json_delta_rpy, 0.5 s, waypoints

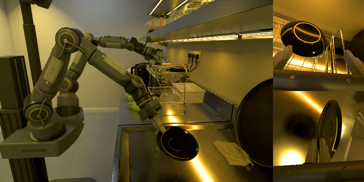R 600 -320 106, 49 -44 -75, 39 -66 64, 4. L 694 144 348, 89 -11 -45, 3 -96 29, 110. Camera 463 -937 446, 5 96 -27, 100 -6 -1

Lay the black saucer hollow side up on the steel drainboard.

{"right": {"position": {"x": 26.2, "y": -58.9, "z": -77.9}, "rotation": {"roll": -14.6, "pitch": -1.6, "yaw": 5.7}, "grip": 0.00}, "left": {"position": {"x": 43.9, "y": 20.4, "z": -15.0}, "rotation": {"roll": 16.6, "pitch": -4.3, "yaw": 0.2}}}
